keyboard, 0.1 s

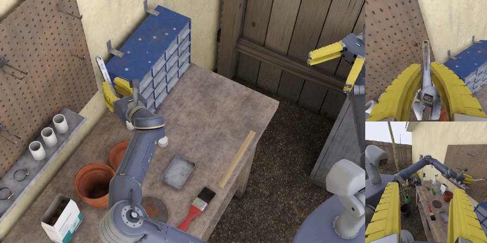R 416 1121 895, -76 9 -64, -64 1 77, 110. L -237 1275 973, -58 18 80, 81 21 54, 20. Camera 1757, 0 84 55, 100 0 0

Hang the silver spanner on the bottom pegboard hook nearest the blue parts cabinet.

L> a2 r2 k1 q1 x9
